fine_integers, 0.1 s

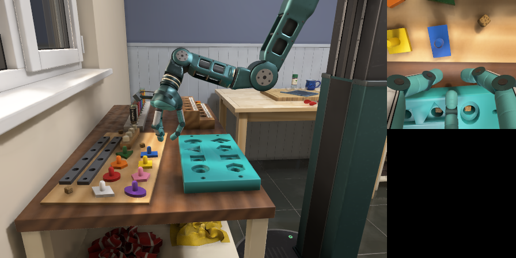R 520 13 872, 7 -2 -100, -57 -82 -2, 31, tips 0 -23 153, 21 12 152, -21 12 153. Base. Camera 517 827 1154, -10 -95 -31, -99 11 1
52007,1320,87216,-29913,9392,-1081,3052,0,-2311,15268,2065,1192,15226,-2054,1186,15278,0,0,0

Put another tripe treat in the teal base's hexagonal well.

56053,-1158,87431,-29094,11337,-1434,3128,0,-2276,15270,2124,1243,15270,-2013,1144,15267,13,0,0
